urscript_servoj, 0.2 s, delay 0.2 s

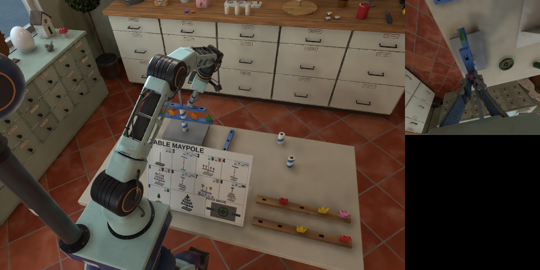R joints 14 51 8 68 19 67 73, 645 8 219, 0 41 -91, -100 0 0, 7. Torso joints 372. Base. Camera -293 -397 1065, 64 25 -72, 29 -95 -8
servoj([0.2503, 0.8832, 0.1411, 1.1848, 0.3381, 1.1658, 1.2658])
rq_move(242)
set_torso([0.372])
set_base([0.000, 0.000, 0.0000])

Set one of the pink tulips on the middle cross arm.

servoj([0.2519, 0.8830, 0.1409, 1.1822, 0.3376, 1.1691, 1.2654])
rq_move(209)
set_base([0.000, 0.000, -0.0002])
